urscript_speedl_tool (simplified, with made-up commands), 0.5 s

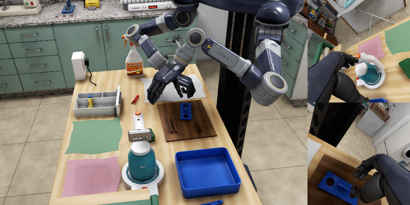R 123 822 1251, 8 100 -1, 99 -8 -7, 20, tips 15 30 124, 24 64 126, 6 65 125, -10 40 66, -21 39 60. L 18 614 943, 1 100 0, 93 -1 37, 96, tips 15 12 123, 21 -106 124, 4 -106 125, -13 -107 122, -28 -104 102. Base. Camera 936, -2 57 82, 100 4 0

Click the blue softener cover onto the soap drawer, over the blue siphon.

right: speedl(in_tool([-0.001, 0.001, 0.084, -0.01, 0.00, -0.02]), a=5)
right: rq_move(203)
right: set_thumb([0.000, 0.000, 0.000])
right: set_index([0.000, 0.000, 0.000])
right: set_middle([0.000, 0.000, 0.000])
right: set_ring([0.000, 0.000, 0.000])
right: set_little([0.000, 0.000, 0.000])
left: speedl(in_tool([0.000, 0.000, 0.000, 0.00, 0.00, 0.00]), a=5)
left: rq_move(0)
left: set_thumb([0.000, 0.000, 0.000])
left: set_index([0.000, 0.000, 0.000])
left: set_middle([0.000, 0.000, 0.000])
left: set_ring([0.000, 0.000, 0.000])
left: set_little([0.000, 0.000, 0.000])
set_base([0.000, 0.000, 0.000])
